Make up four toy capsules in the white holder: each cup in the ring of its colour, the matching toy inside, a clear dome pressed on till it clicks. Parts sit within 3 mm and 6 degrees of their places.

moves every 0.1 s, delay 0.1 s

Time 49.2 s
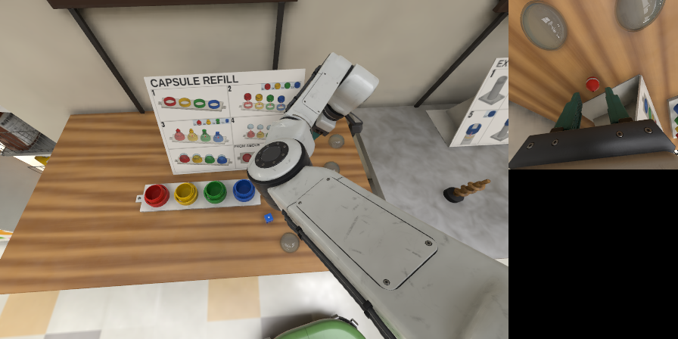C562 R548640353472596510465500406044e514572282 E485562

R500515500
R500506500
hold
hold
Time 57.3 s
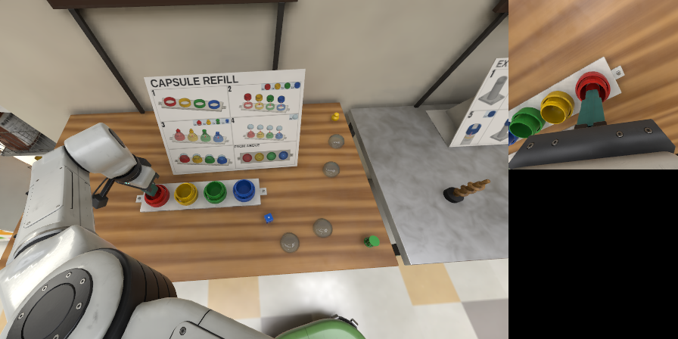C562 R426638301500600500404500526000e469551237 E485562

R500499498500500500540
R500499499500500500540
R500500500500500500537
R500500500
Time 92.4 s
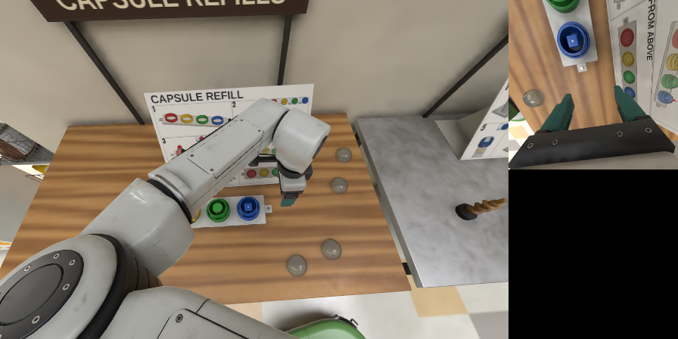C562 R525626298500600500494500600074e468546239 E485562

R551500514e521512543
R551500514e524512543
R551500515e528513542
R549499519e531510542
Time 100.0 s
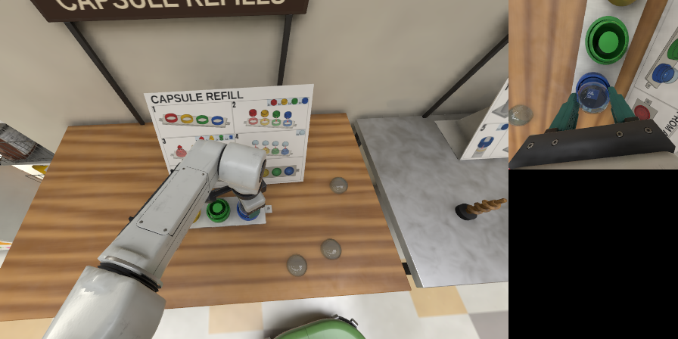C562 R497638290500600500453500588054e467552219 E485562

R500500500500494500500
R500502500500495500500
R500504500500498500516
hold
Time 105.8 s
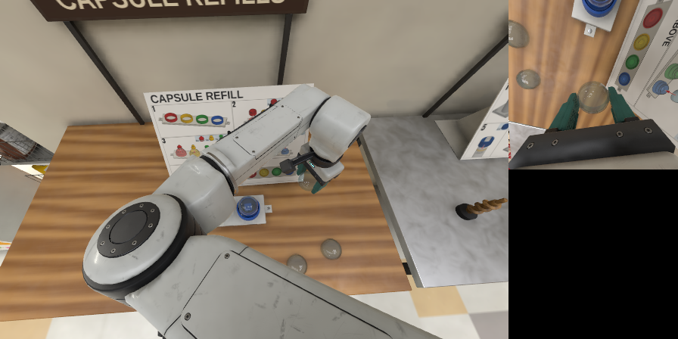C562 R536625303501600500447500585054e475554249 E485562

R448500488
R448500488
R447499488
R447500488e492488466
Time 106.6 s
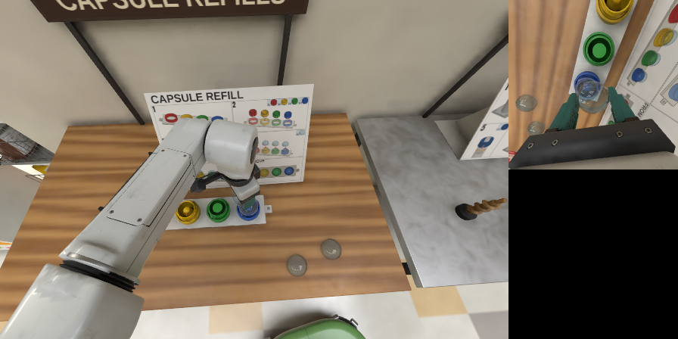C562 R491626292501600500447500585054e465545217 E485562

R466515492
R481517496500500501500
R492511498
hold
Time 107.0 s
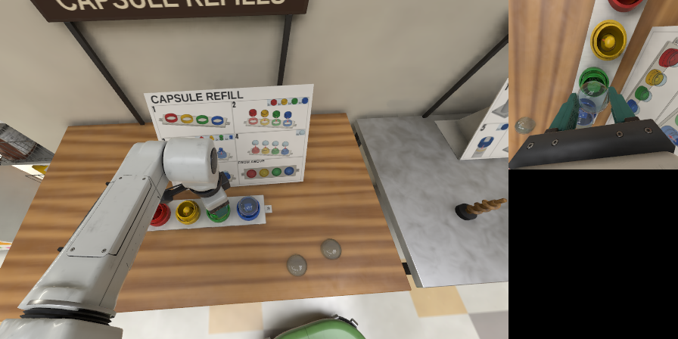C562 R475632289500600500447500585054e466548211 E485562

hold
hold
R501505501
R501509501
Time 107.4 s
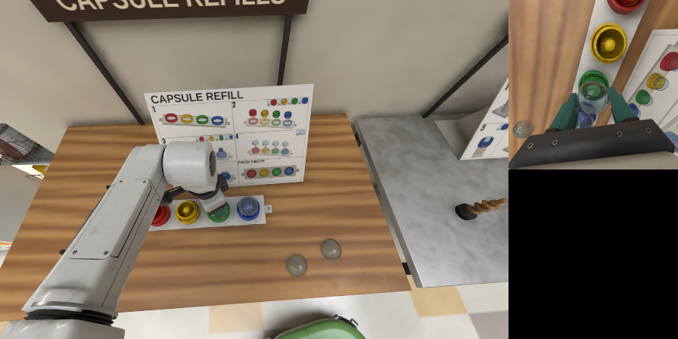C562 R475633289500600500447500585054e466548211 E485562

R501510501
R500509500
R500508500e500501502
R500507500
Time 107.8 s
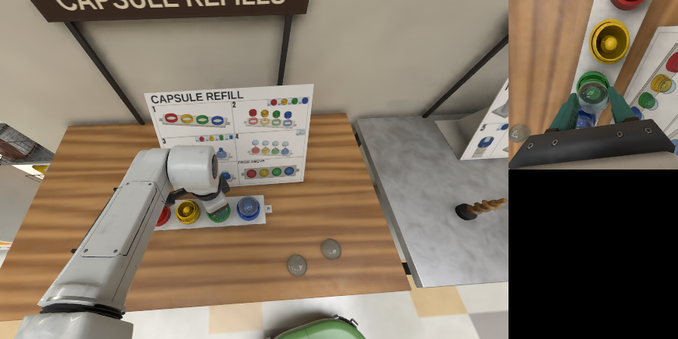C562 R475637289500600500447500585054e466551212 E485562

R500509500
R501511500
R501510500
R501508500
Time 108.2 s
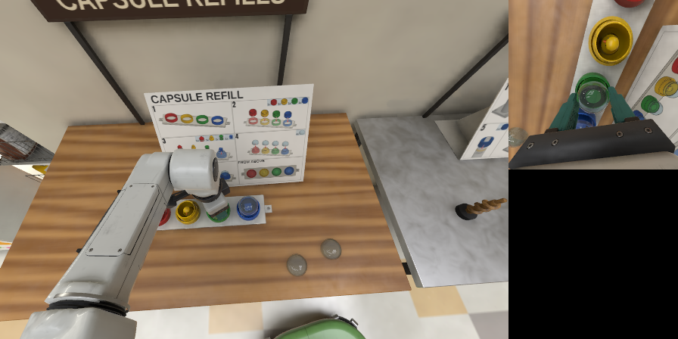C562 R475639289500600500447500585055e466551213 E485562

R500503500
R500497499
R500496499
hold
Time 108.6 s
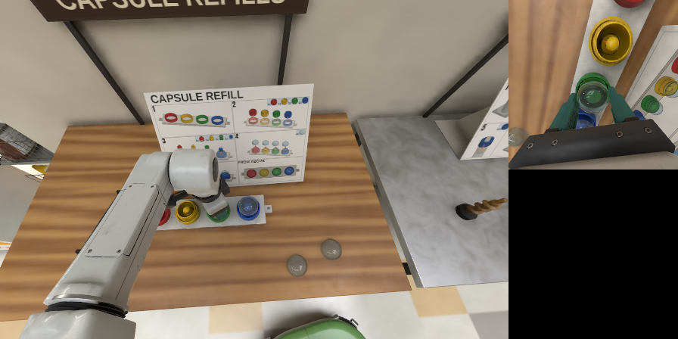C562 R475639289500600500447500585054e466551212 E485562

hold
R500499500
hold
R500501500
R500503500500500500515
hold
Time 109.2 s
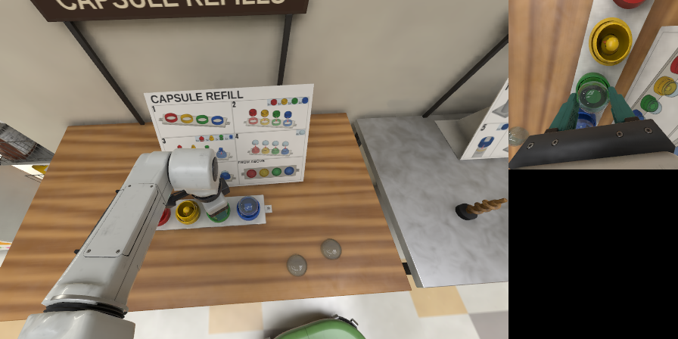C562 R475639289500600500447500585054e466551212 E485562

hold
hold
hold
hold
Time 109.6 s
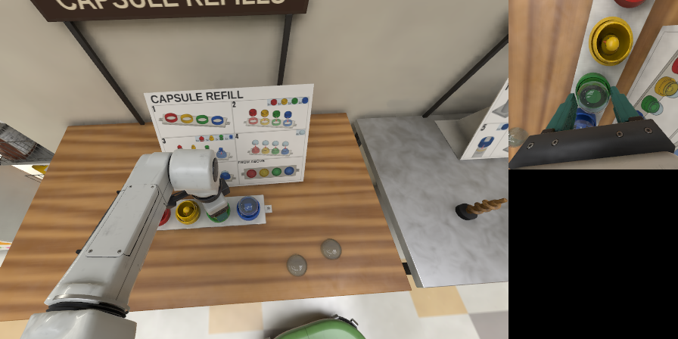C562 R475639289500600500447500585066e467551212 E485562

hold
hold
R502489499
R506479496500500500504
R516473488
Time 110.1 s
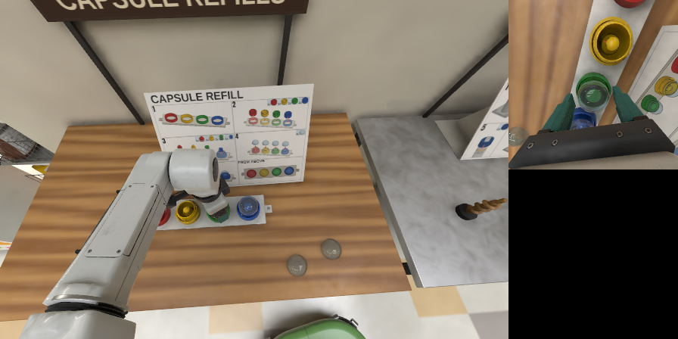C562 R475637289500600500447500585069e466550212 E485562

R528473481
R537481476e498487482
R541490473
R543496471
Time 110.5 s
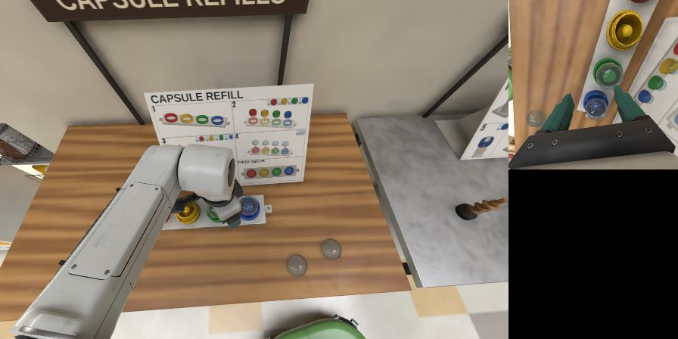C562 R486627281500600500447499585073e465544205 E485562

R544499471
R544500471
R544500471
R543501471
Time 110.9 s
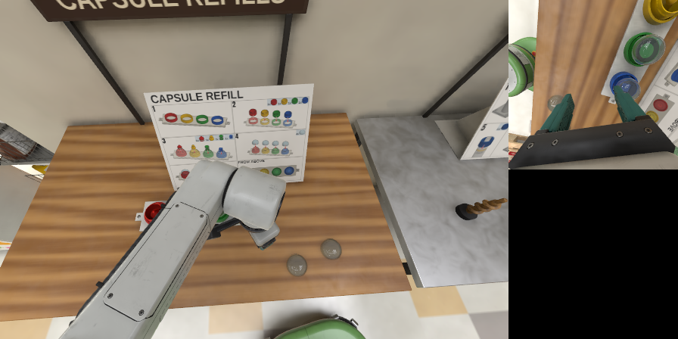C562 R505626269500600500447500585073e466545199 E485562

R542504472
R541509472
R538515475
R526519483
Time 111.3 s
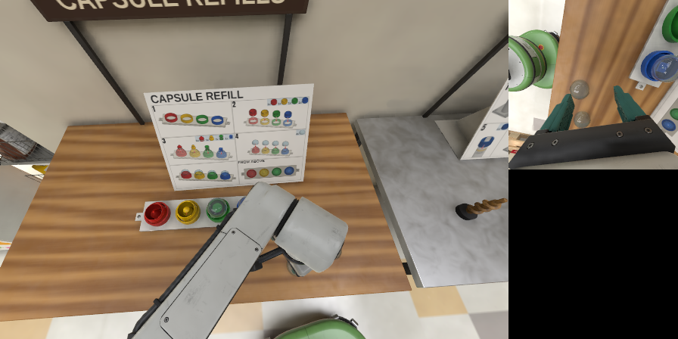C562 R523628256500600500447500585073e468552196 E485562

R513519491
R505512496
hold
hold
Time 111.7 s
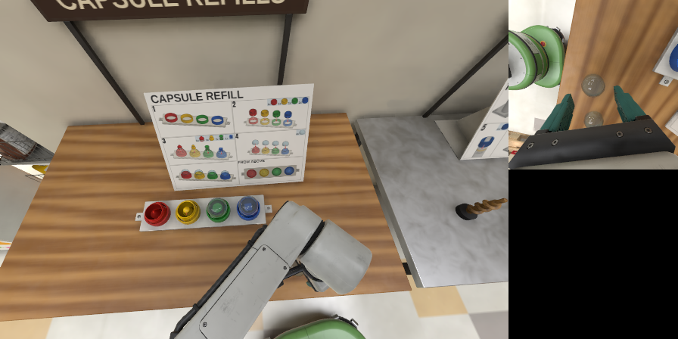C562 R530635251500600500447500585073e471558196 E485562

hold
hold
R500506501
R499514501
R499522500
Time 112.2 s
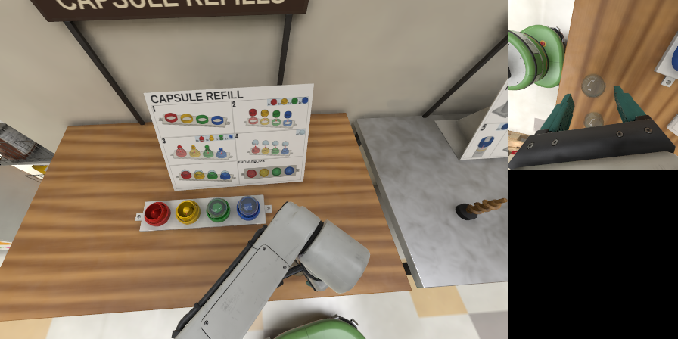C562 R530637252500600500447500585073e471559196 E485562

R500526500
R500523500
R500516500500500500470
R500509500
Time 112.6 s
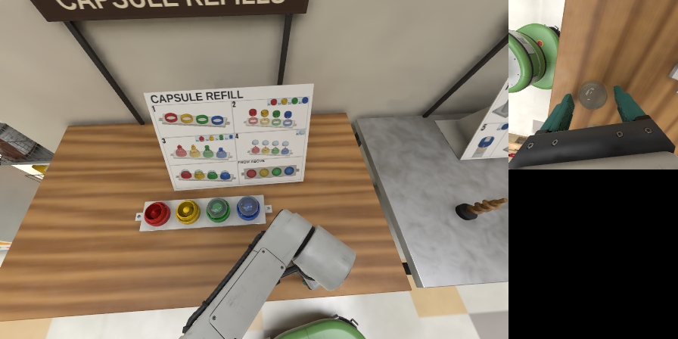C562 R530647252500600500447500585073e473563197 E485562

R500504500
R500501500
hold
hold
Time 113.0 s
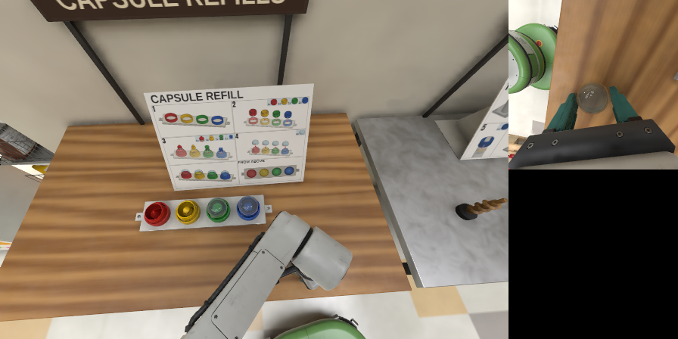C562 R530649252500600500447500585056e473564197 E485562

hold
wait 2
R500488500
R498475501e495489496
R492463503e493481496
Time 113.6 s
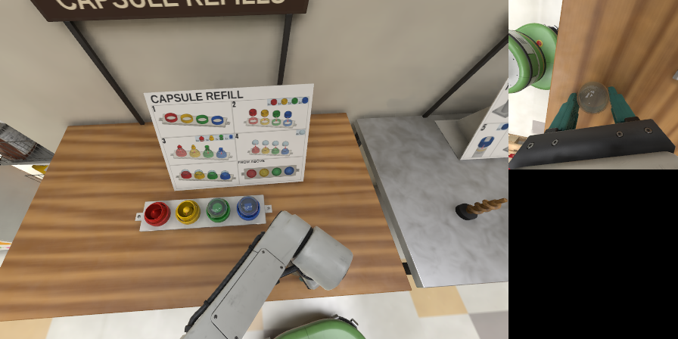C562 R530647252500600500447500585055e473563197 E485562

R485457506
R475460512
R465469516
R457481520
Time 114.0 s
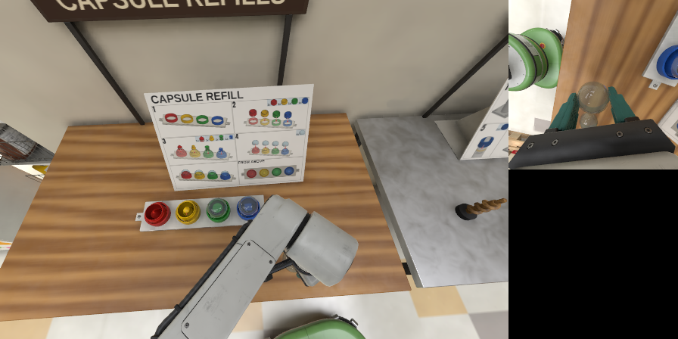C562 R524631255500600500447500585055e469552196 E485562

R453491522
R451497522
R451499522
R451500522
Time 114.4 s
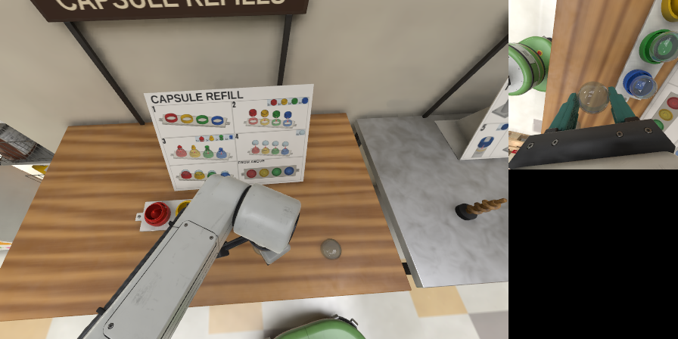C562 R504625264500600499447501585055e466542195 E485562

R451500523
R451500522
R451500522
R452501522
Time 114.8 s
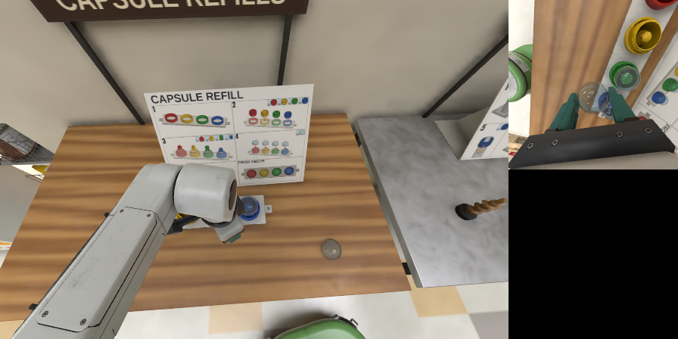C562 R483626274500600500447501585055e465540198 E485562

R452502522
R453506521
R456510520
R469515515
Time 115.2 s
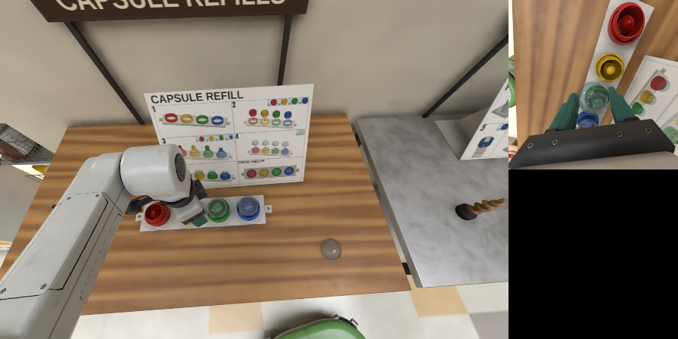C562 R462627283501600500447501585055e464541205 E485562

R482517509
R493512503
Re500500501
hold
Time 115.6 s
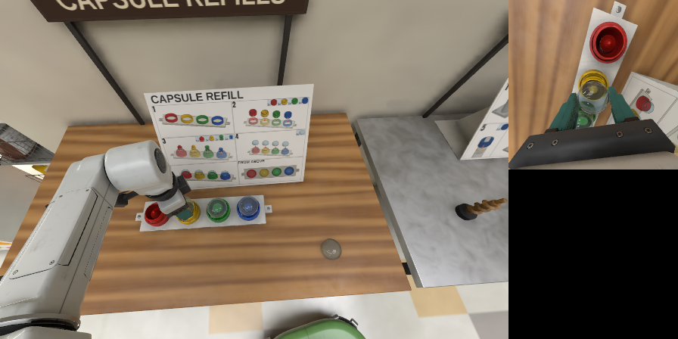C562 R452633288500600500447500585055e465546211 E485562

hold
R500504501
R501509501
R501510501
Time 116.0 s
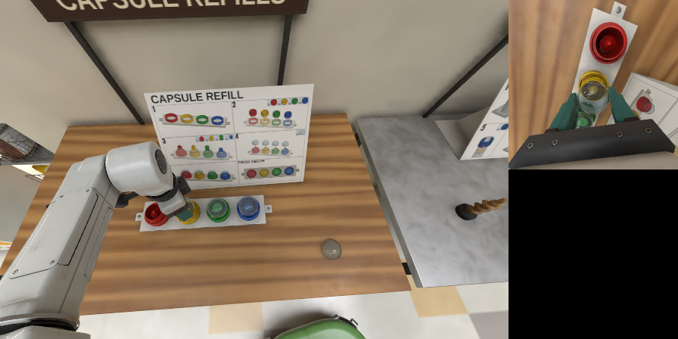C562 R452634288500600500447500585055e465546211 E485562

R500509500
R500508499
R501508500
R501509500
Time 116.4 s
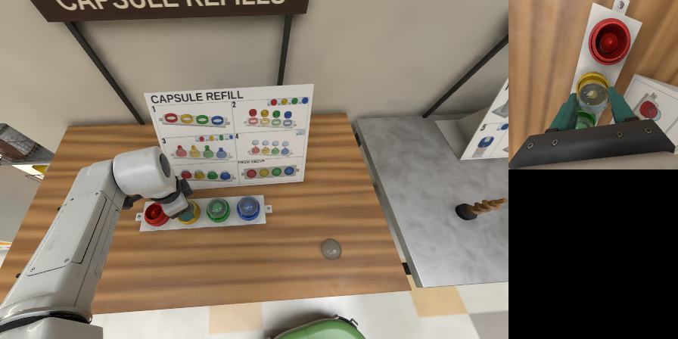C562 R453638288500600500447500585055e466548212 E485562

R500511500
R500510500
hold
R500503500
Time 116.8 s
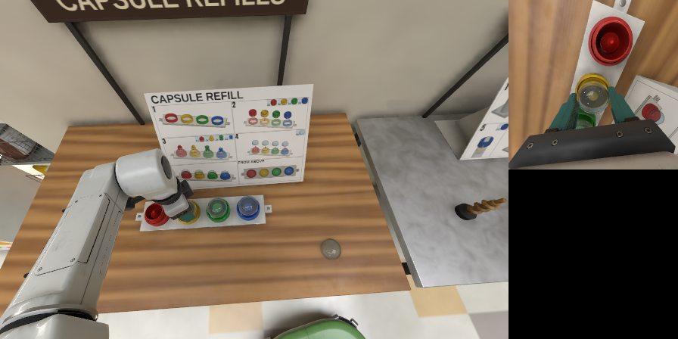C562 R452639288500600500447500585055e466550213 E485562

R500497500e498494500
R500496500e498494501
hold
hold
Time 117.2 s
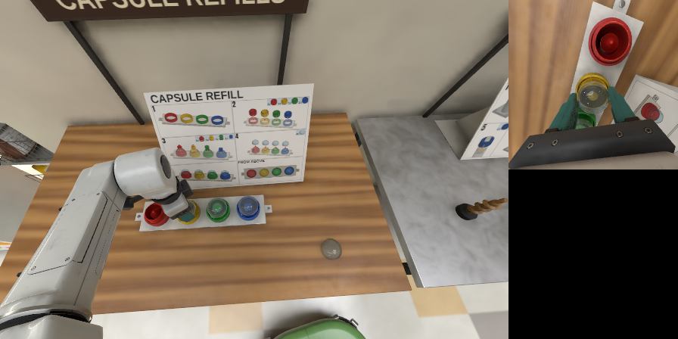C562 R452638288500600500447500585055e466548213 E485562

hold
R500501500
R500503500500500500515
hold
hold
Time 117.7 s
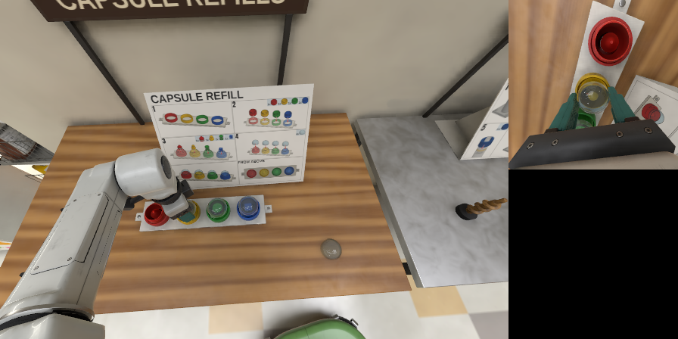C562 R452639288500600500447500585055e466548213 E485562

hold
hold
hold
R500500499
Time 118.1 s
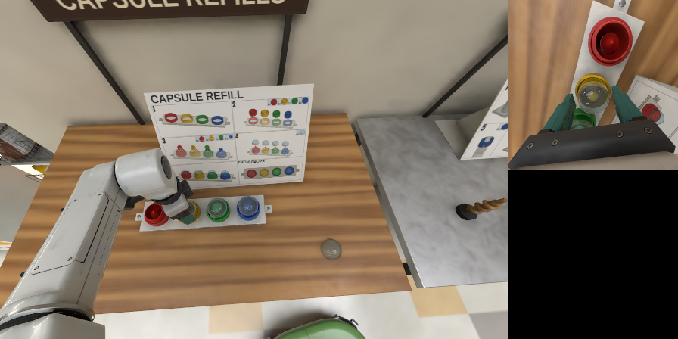C562 R452639288500600500447500585070e466548213 E485562

hold
R500500500
hold
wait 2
R503488499
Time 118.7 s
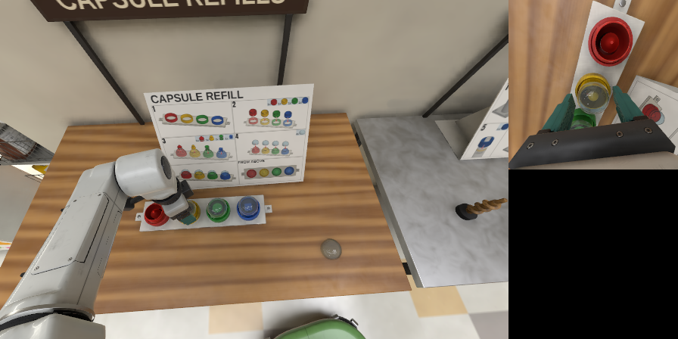C562 R452639288500600500447500585070e466549213 E485562

R508477498500500500504
R521472494
R536474490
R546481489e498485485
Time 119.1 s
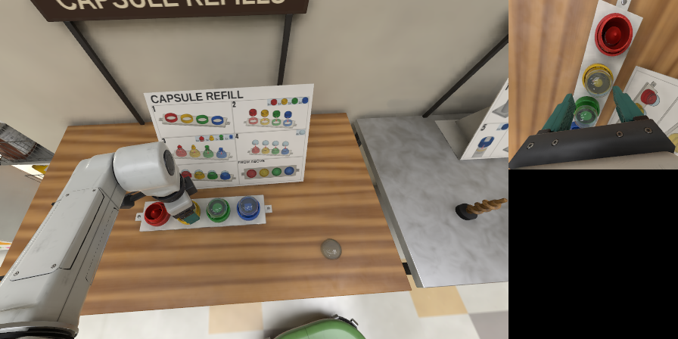C562 R459630286500600500447500585073e465544209 E485562

R551491487
R553497487
R553499487
R553500487
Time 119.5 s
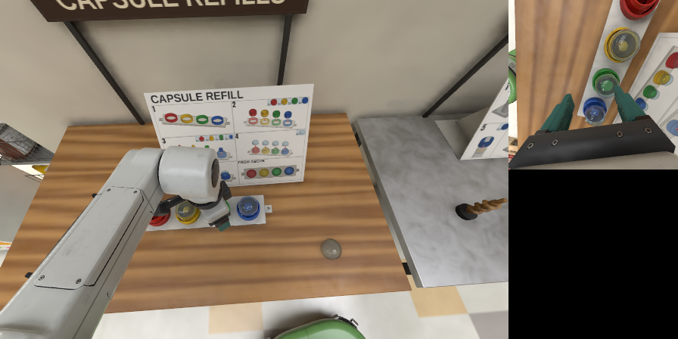C562 R480626281500600500447500585074e464541204 E485562

R553500486e500503502
R553500487
R553500487
R553500487
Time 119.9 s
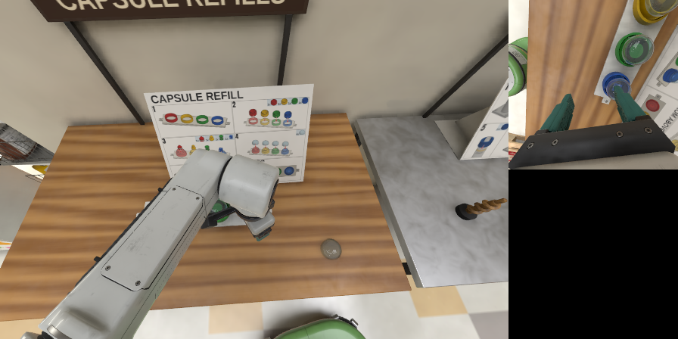C562 R503626275500600500447500585074e465543205 E485562

R553499487
R553500487
R553500487
R553501487
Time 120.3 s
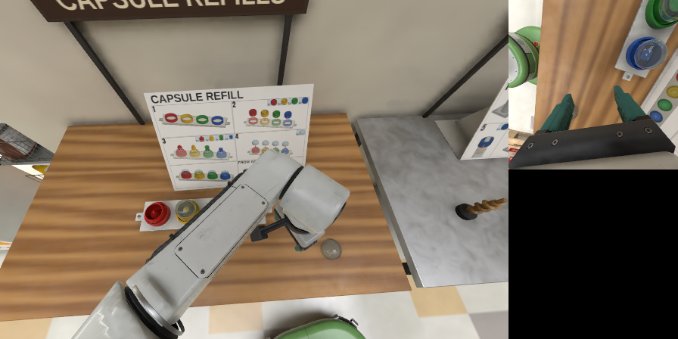C562 R526626269500600500447500585074e466550212 E485562

R552502487
R550508487
R546514488
R532519492
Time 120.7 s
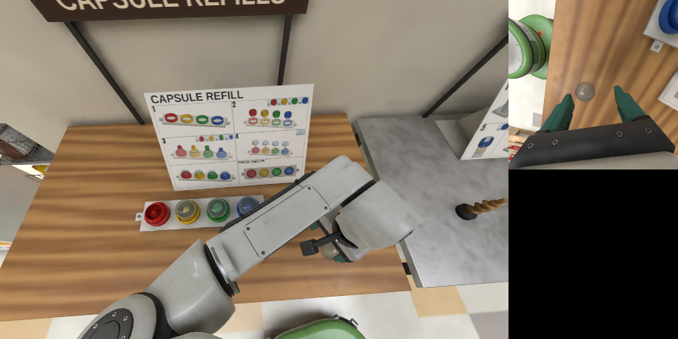C562 R548629263500600500447500585074e472563226 E485562

R517520496
R507513498
hold
hold
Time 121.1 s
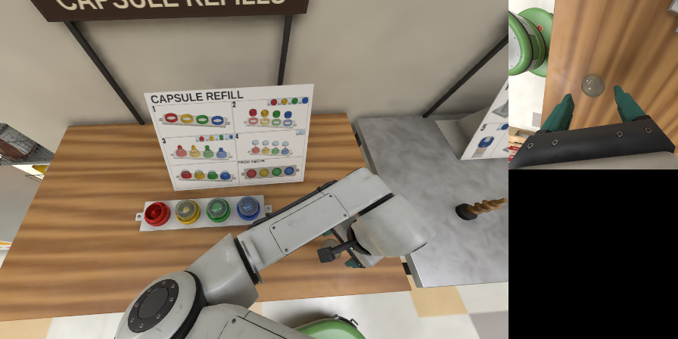C562 R555636261500600500447500585074e478572232 E485562

hold
hold
R500506500
R500514500
R500522500
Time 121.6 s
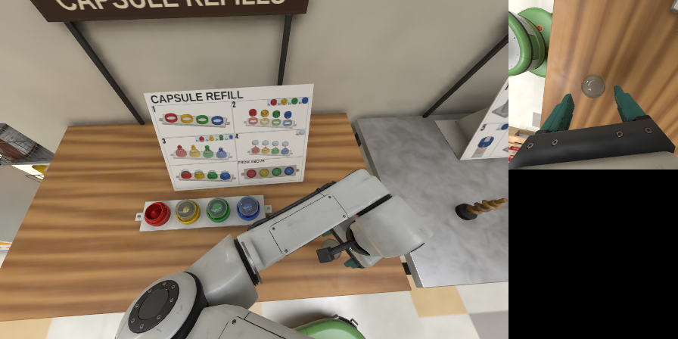C562 R555637261500600500447500585074e478572231 E485562

R500526500
R500523500
R500517500501500500470
R500509500
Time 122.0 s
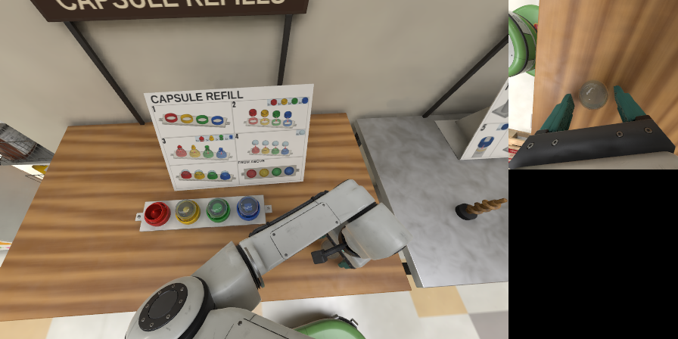C562 R555647261500600500447500585074e479575230 E485562

R500504500
hold
hold
hold
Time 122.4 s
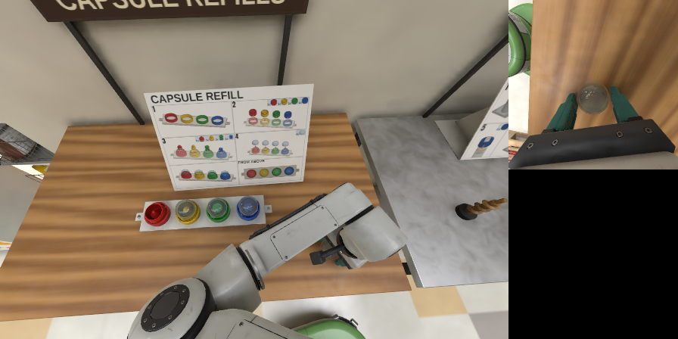C562 R555649261500600500447500585056e480575230 E485562

hold
hold
hold
R500487500
R498473501
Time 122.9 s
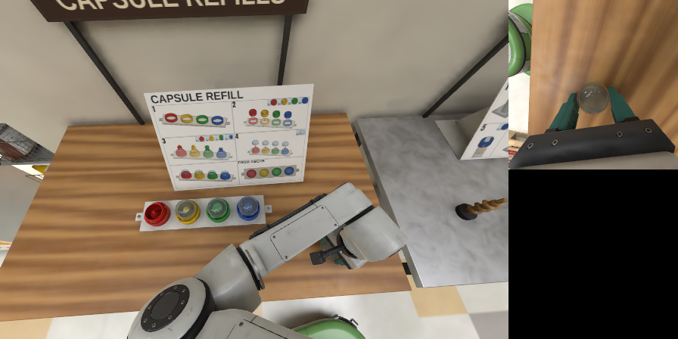C562 R555649261500600500447500585054e480575230 E485562

R491461502500498500500e490486496
R482455503499496500500
R469459505499494500500
R457470508500493500500
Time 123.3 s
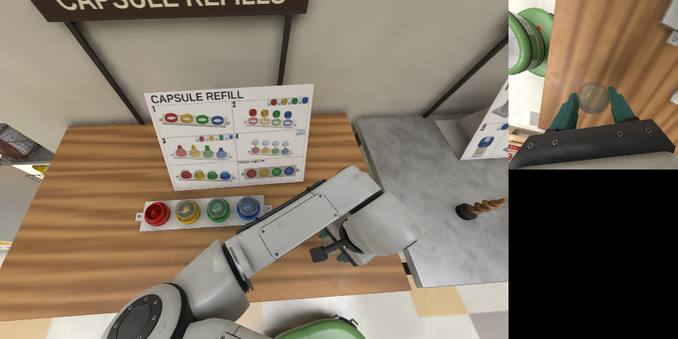C562 R549632263500600500444500583054e475569228 E485562

R449483510500491500500
R446493510500490500500
R445499511500490500500
R445500511500489500500
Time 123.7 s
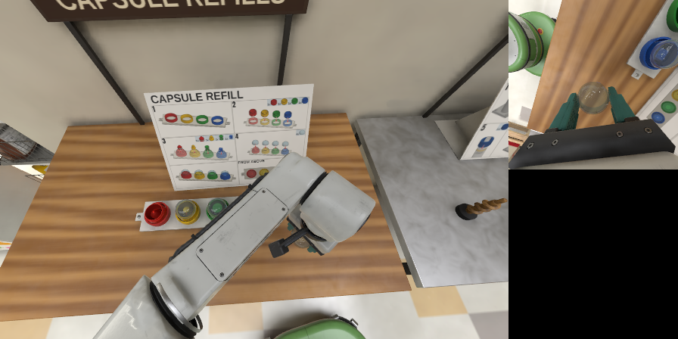C562 R528625267500600500434500575054e468555214 E485562

R445500511500488500500
R445500510501488500500
R444500510501487501500
R444500510500487501500
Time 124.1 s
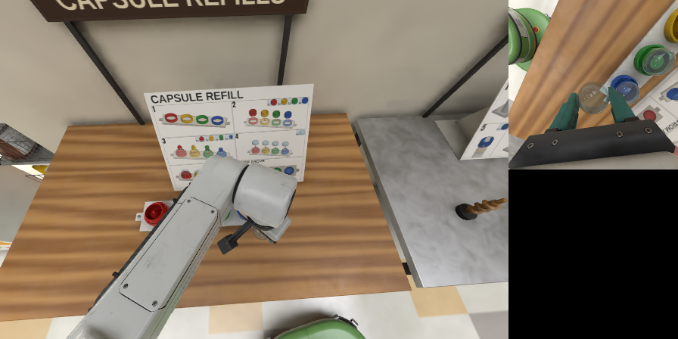C562 R504625272501600500421500562054e466548201 E485562

R445500511500487500500
R446500511500487500500
R445500510500487501500
R445500510500488501500
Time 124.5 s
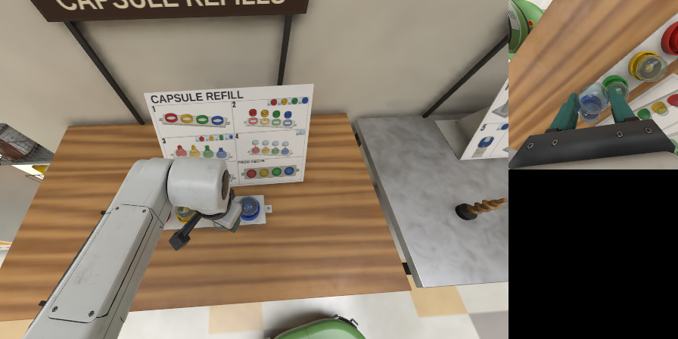C562 R480626276501600500411501545054e467546198 E485562

R445500511500488501500
R446500511500489500500e498499512
R446500511501490500500e497498516
R445501510501490501500
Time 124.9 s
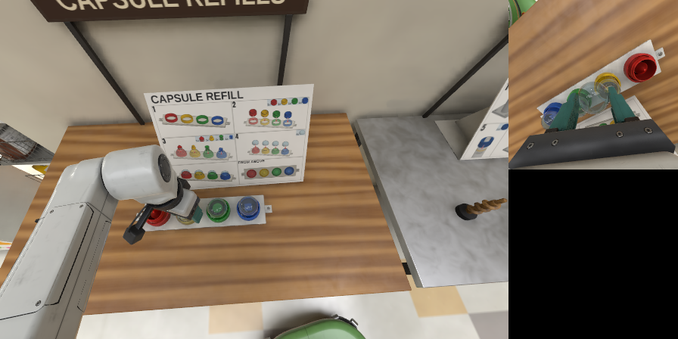C562 R456626281501600500404501529054e466546201 E485562

R446505510500491501500
R450510510500492501500
R464516508500494501500
R479518504500497501500
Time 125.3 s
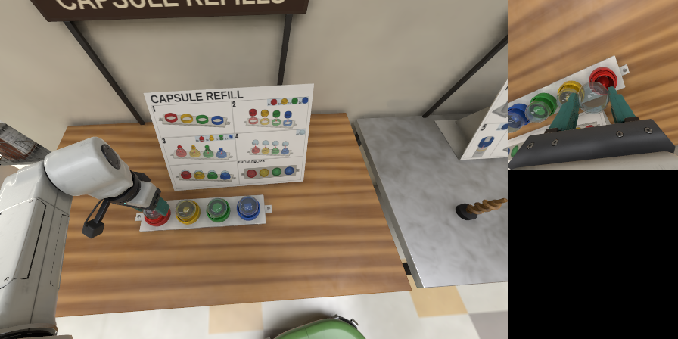C562 R434629285501600500401501516054e466548211 E485562

R491512502
hold
hold
hold
